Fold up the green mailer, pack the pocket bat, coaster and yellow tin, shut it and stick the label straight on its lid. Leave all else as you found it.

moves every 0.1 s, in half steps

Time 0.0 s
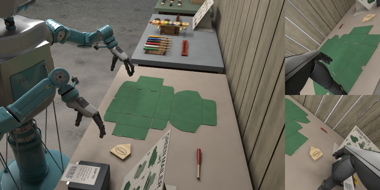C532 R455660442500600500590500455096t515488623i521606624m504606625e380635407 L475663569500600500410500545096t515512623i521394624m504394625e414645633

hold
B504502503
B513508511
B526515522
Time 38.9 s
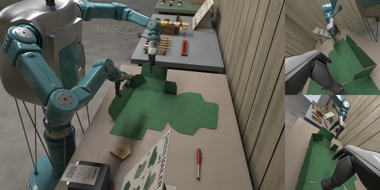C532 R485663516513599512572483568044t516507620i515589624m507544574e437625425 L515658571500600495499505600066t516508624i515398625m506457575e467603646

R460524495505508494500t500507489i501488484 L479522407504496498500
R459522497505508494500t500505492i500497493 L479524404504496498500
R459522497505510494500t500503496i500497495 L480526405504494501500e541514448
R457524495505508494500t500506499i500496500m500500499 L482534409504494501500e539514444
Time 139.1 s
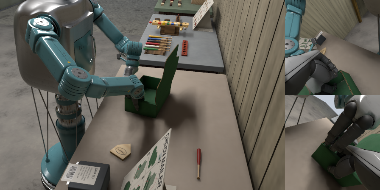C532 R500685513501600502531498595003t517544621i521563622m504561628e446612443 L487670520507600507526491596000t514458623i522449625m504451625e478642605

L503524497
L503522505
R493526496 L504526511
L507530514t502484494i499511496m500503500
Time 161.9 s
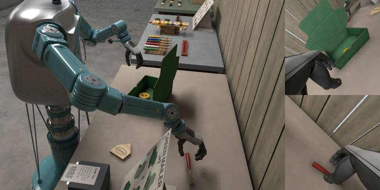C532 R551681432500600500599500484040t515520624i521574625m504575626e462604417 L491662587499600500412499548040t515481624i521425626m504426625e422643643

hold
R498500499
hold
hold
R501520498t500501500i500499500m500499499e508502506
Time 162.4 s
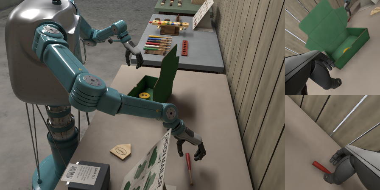C532 R550682432500600500599500484040t515520624i521574625m504575626e462604416 L491662587499600501412499548040t515481624i521425626m504426625e422643643

R503540500t500507500i500496500m500497499
R504546501t500502501i500499501m500497500
R502538501t500504500i500498500m500498500
R500522500t501515497i499490498m500494499
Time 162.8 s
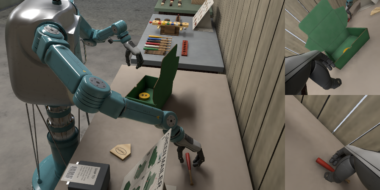C532 R550690432500600500599500484033t515523624i521572625m504572625e464607419 L491662587499600501412499548040t515481624i521425626m504426625e422643643

Rt500503500i500497500m500499500
Rt500497500i500501500m500499500
hold
hold
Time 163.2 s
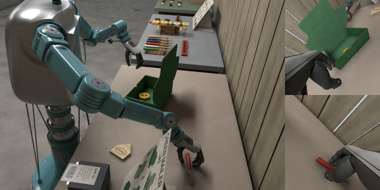C532 R551691432500600500599500484031t515524624i521570625m504570625e464608420 L491662587499600501412499548040t515481624i521425626m504426625e422643643

Rt500503500i500496500m500496500
Rt500504500i500496500
Ri500496500m500496500
Rt500503500i500496500m500496500
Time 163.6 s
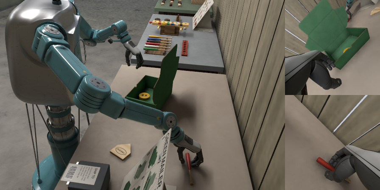C532 R550691432500600500599500484024t515527624i521566625m504566625e464608420 L491662587499600501412499548040t515481624i521425626m504426625e422643643

Rt500503500i500496500m500496500
Ri500496500m500496500
Rt500503500i500496500m500496500
Rt500503500i500496500m500496500
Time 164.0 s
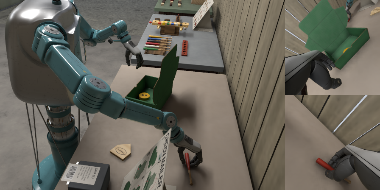C532 R551691432500600500599500484016t516530624i521562625m504561625e464608420 L491662587499600501412499548040t515481624i521425626m504426625e422643643

Rt500503500i500496500m500496500
Rt499503500i500496500m500495500
Rt499499500i500496500m501500500
Ri500495500m500501500
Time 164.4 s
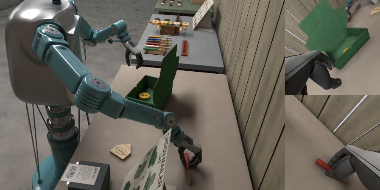C532 R551690432500600500599500484013t515531624i521558626m504559625e464608420 L491662587499600501412499548040t515481624i521425626m504426625e422643643

Rt500504499i500498499m500498499
Rt501514496i499494497m500495498
Rt502523493i499489495m500492497
Rt503524492i499487495m501492497
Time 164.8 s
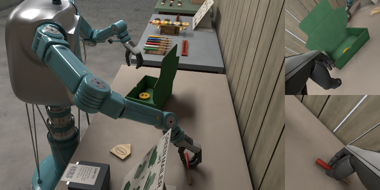C532 R550691432500600500599500484009t515534624i521557625m504558625e464608420 L491662587499600501412499548040t515481624i521425626m504426625e422643643

Rt503522492i499486495
Ri499486494m501491496
hold
hold
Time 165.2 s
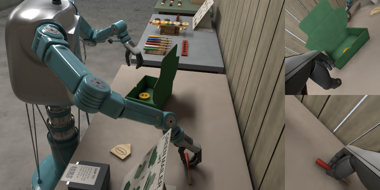C532 R550690432500600500599500484008t515534624i520556625m505558625e464608420 L491662587499600500412499548040t515481624i521425626m504426625e422643643

R500478500
R499452504
R494428523t502520493i500487495m500493497
R484420550502498501500t501515495i500490496m500495498
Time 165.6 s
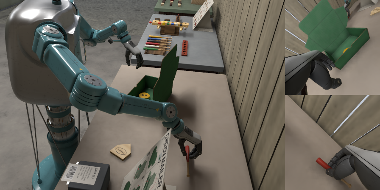C532 R549680435500600500599500484008t516534624i520557625m504557625e462604417 L491662587499600501412499548040t515481624i521425626m504426625e422643643

R479422569500496500500t500509497i500494498m500497499
R477430577t500504499i500497499m500498499e496472492
R478444570500498500500
R482456556m500498499
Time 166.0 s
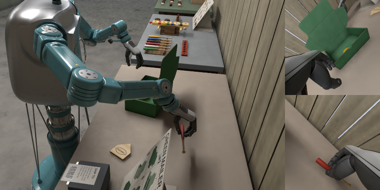C532 R545666450501600500599499486010t516532624i521557625m504557625e461599415 L491662587499600501412499548040t515481624i521425626m504426625e422643643

R488472537502498501500t500506498
R493484520
R498494509
hold
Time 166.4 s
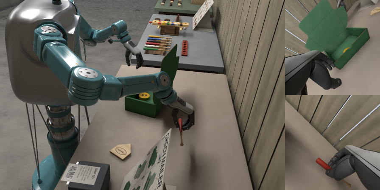C532 R544663454500600500599500487010t516532624i521557625m504557625e461598415 L491662587499600501412499548040t515481624i521425626m504426625e422643643

R500500500
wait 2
B499503497
B496510488
B492521476
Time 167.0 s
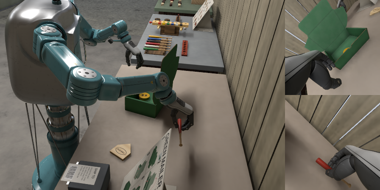C532 R542663453500600500599500485010t516532624i521557625m504557625e459598415 L491662587499600501413499549040t515481624i521425626m504426625e423643645

B488532464
B485542453
B483550444
B481556437
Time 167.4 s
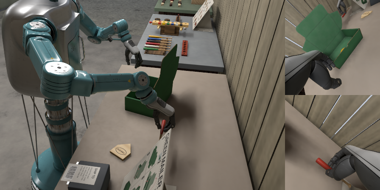C532 R522663450500600500596500472010t516532624i521557625m504557625e434598424 L490662590499600501421499561040t515481624i521425626m504426625e430643656

B480559433
B479561431
B480560432
B481558435
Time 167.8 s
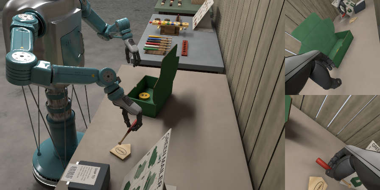C532 R491663452500600500588500452010t516532624i521557625m504557625e400598444 L489662595499600501435499576040t515481624i521425626m504426625e444643672

B482553440
B484546447
B486538457
B490528468
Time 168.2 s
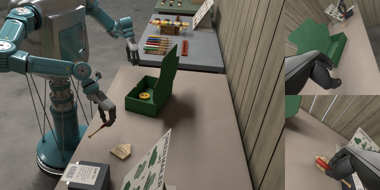C532 R467663457500600500579500439010t516532624i521557625m504557625e377598465 L489662599500600501448499586040t515481624i521425626m504426625e458643682

B494517480
B497507491
hold
Rt499506498
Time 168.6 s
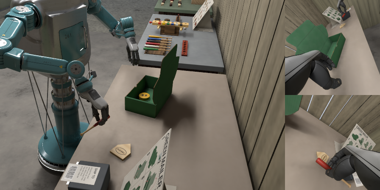C532 R462663459500600500577500436010t516532624i521557625m504557625e372598470 L489662600500600501452499588040t515481624i521425626m504426625e461643684

hold
hold
hold
hold
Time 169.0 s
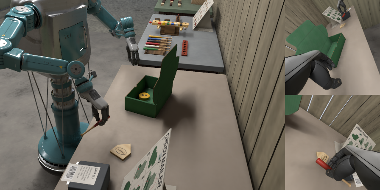C532 R462663459500600500577500436010t515532624i521557625m504557625e372598470 L489662599500600501452499587040t515481624i521425626m504426625e461643684

R513498532500494500500
R524498565500488500500
R535496589500482500500
R538496597500480500500
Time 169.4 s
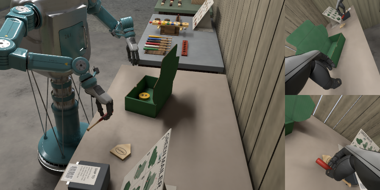C532 R467662470500600500581500442010t515533624i521557625m504557625e376599470 L489662600500600501452499587040t515481624i521425626m504426625e461643684

R540496602500480500500e548504509
R539498603500480500500e555504512
R540496604500478500500e560506516
R542496603502478501500e561508520
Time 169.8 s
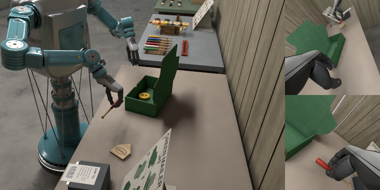C532 R475662491500600500589500455010t515533624i521557625m504557625e387600473 L489662600500600501452499587040t515481624i521425626m504426625e461643684

R542496603502480501500e563508524
R543496601500480500500e566508530
R544498600500480500500e568508534
R551498598500480500500e569508539
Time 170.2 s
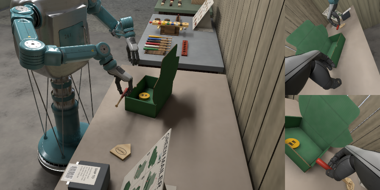C532 R484661513500600500595500468010t515533624i521557625m504557625e401602479 L489662600500600501452499587040t515481624i521425626m504426625e461643684

R558502593501480498500e572508548
R562502591501480498500e573506553
R567504588500480500500e572506560
R571506583500480500500e568506568
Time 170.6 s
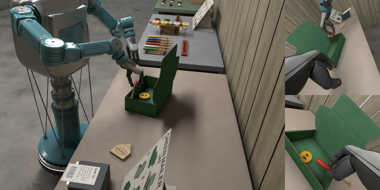C532 R497662532499600500598501482010t515533624i521557625m504557625e417603490 L489662600500600501452499587040t515481624i521425626m504426625e461643684

R575506581501480498500e565504572
R574508580501480498500
R575508579500480497500
R573514574500482497500
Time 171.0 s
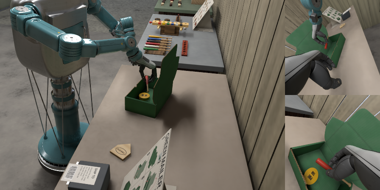C532 R513663549500600500600500497010t515533624i521557625m504557625e430604507 L489662600500600501452499587040t515481624i521425626m504426625e461643684

R557546556500484500500
R540580531500488500500
R525600508500492497500
R517600496500494497500
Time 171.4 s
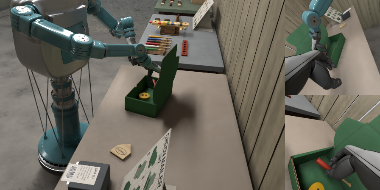C532 R523677557499600500600501506010t515533624i521557625m504557625e435612523 L489662600500600501452499587040t515481624i521425626m504426625e461643684

R508582494
R504558495
R500530497
hold
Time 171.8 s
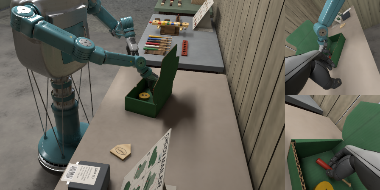C532 R524690556500600500600500508010t515533624i521557625m504557625e435618531 L489662600500600501452499587040t515481624i521425626m504426625e461643684

hold
hold
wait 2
Rt500508498i500495498m500496498
R501500498
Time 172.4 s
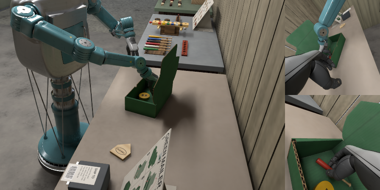C532 R524690556500600500600500508009t515533624i521557625m504557625e434618531 L489662600500600501452499587040t515481624i521425626m504426625e461643684

Rt501510498i500494498
hold
hold
hold
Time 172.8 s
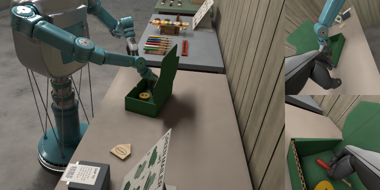C532 R524690556500600500600500508009t515533624i521557625m504557625e435618531 L489662600500600501452499587040t515481624i521425626m504426625e461643684

Rt500507498i500496499m500497499
Rt500502499i500499499m500499499
R500498500t500499500i500501500m500501500
Rt500499500i500501500
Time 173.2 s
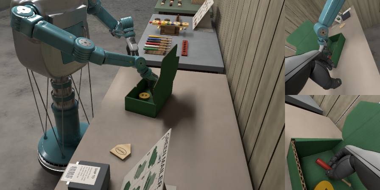C532 R524689556500600500600500508011t515532624i521557625m504558625e434618531 L489662600500600501452499587040t515481624i521425626m504426625e461643684

R501498498t500498500i500502500m500502500
R500492500t500498500i500503500m500503500
R499462502t500495500i500507500m500507500e503474474
R494430500t500490500i500512500m500512500
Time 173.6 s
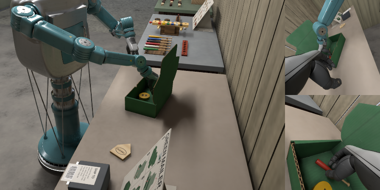C532 R524686556500600500600500508017t515529624i521561625m504561625e435616529 L489662600500600501452499587040t515481624i521425626m504426625e461643684

R479408503t500485500i500516500m500516500
R463404503500502500500t500483500i500519500m500518500
R452414483500508500500t500482500i500519500m500519500
R442432457500514503500t500481500i500519500m500519500e470462415
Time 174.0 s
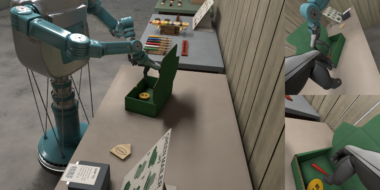C532 R517667555501600500600499505055t515512625i521581625m504581625e432607513 L489662600500600501452499587040t515481624i521425626m504426625e461643684

R438462427500520503500t500481500i500518500m500519500e458474413
R440486410500524503500t500482498i499514500m500518500e449488418
R440498403502524501500i499510500m500513500e441498424
R440500403500524500500i500507499e438496430
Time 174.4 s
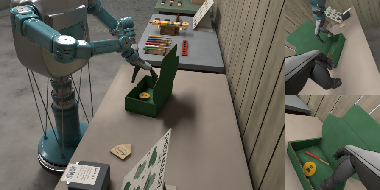C532 R504662538500600500599500489096t515490624i521601625m504603625e422604496 L489662600500600501452499587040t515481624i521425626m504426625e461643684

R440500403499526502500e436494436
R442500401500526503500e437496442
R447502401502526501500e434496448
R453508398500524500500e436496454
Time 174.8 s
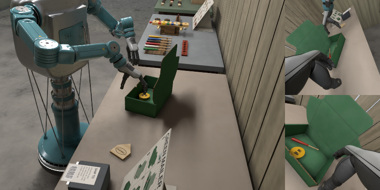C532 R492662518500600500596500471096t515488623i521606624m504606625e408603483 L489662600500600501452499587040t515481624i521425626m504426625e461643684

R460510396499522502500e440496463
R465514392499522502500e445498469
R473516392500522500500e450500476
R479520391500520500500e456500481
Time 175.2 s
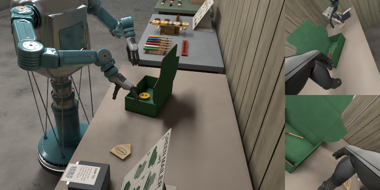C532 R485665495500600500590500456096t515488623i521606624m504606625e396603477 L489662600500600501452499587040t515481624i521425626m504426625e461643684

R483522389500518500500e469500487
R485524391499520502500
R485522391499520502500
R488522390500518500500
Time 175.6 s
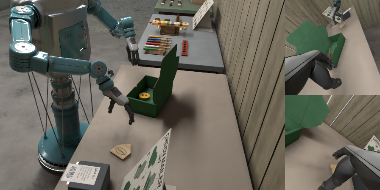C532 R481670472499600500583501444096t515488623i521606624m504606625e391603475 L489662600500600501452499587040t515481624i521425626m504426625e461643684

R495530391498514499500
R504538399498512499500
R513538417
R517532436
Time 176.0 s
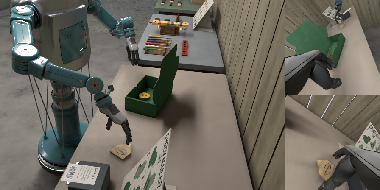C532 R481677451500600500578500437096t515488623i521606624m504606625e393606476 L489662600500600501452499587040t515481624i521425626m504426625e461643684

R513522459
R508512478
R504506493
R501502498
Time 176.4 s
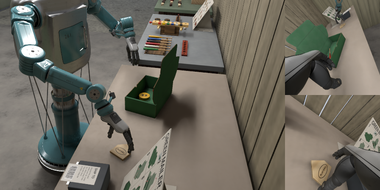C532 R483680446500600500578500437096t515488623i521606624m504606625e397608479 L489662600500600501452499587040t515481624i521425626m504426625e461643684

hold
hold
hold
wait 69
R499526502e509506505
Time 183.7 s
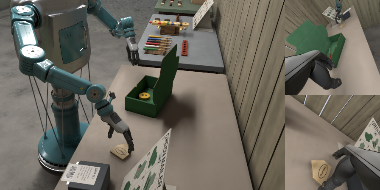C532 R483680445500600500578500437096t515488623i521606624m504606625e397608479 L489662600500600501452499587040t515481624i521425626m504426625e461643684

R497550503
R499556504
R500546503
R499526502
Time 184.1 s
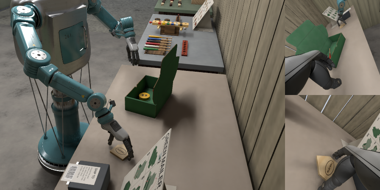C532 R483691446500600500578500437096t515488623i521606624m504606625e400613481 L489662600500600501452499587040t515481624i521425626m504426625e461643684

R500510500
hold
R500500500
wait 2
Rt500509502i500496501m500496500
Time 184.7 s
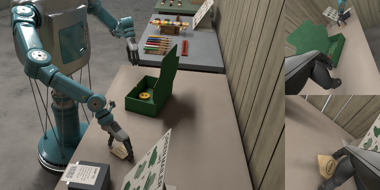C532 R483691446500600500578500437096t515488623i521606624m504606625e400614482 L489662600500600501452499587040t515481624i521425626m504426625e461643684

Rt500510502i500495501m500495500
Ri500495501m500495500
Rt500506500i500494500m500495500
Ri500495500m500495500
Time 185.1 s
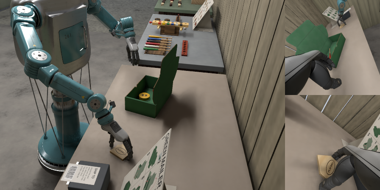C532 R483691446500600500578500437087t515498625i521599626m504600625e400614482 L489662600500600501452499587040t515481624i521425626m504426625e461643684

Rt500503500i500496500m500495500
Rt500504500i500496500m500495500
Rt500505500i500495500m500495500
Rm500495500
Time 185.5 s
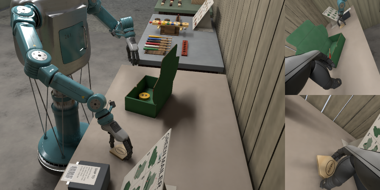C532 R483691446500600500578500437076t515503625i521593626m504594625e400614482 L489662600500600501452499587040t515481624i521425626m504426625e461643684

Rt500504500i500496500m500495500
Rt500499500i500501500m500495500
Rt500501500i500499500m500499500
Rt500512500i500493500m500497500
Rt501523499i500486500m500494500
Rt501529497i499482499m500491499
Ri499483500
Rt502528497i499481499m500489499
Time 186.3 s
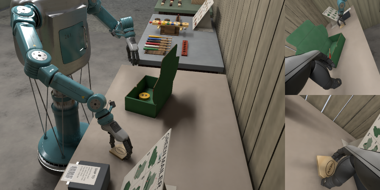C532 R483691446500600500578500437069t515506625i521590625m504591625e400614482 L489662600500600501452499587040t515481624i521425626m504426625e461643684

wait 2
Lt501499500i500499500
Lt519493500i501489500m500492502
Lt544470491i502465495m500468503
Lt552449475i504445482m500446494
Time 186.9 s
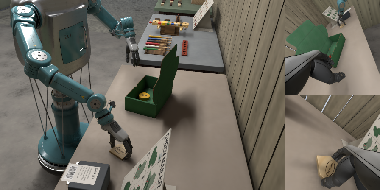C532 R483691446500600500578500437069t515506625i521590625m504590625e400614482 L489662600500600501452499587046t545467622i522405625m504407629e461643684

Lt534435459i505448476m500435479
Lt498437456i503467479m500452475
Lt486459469i502484486
Lt490483486i501491492m500490490
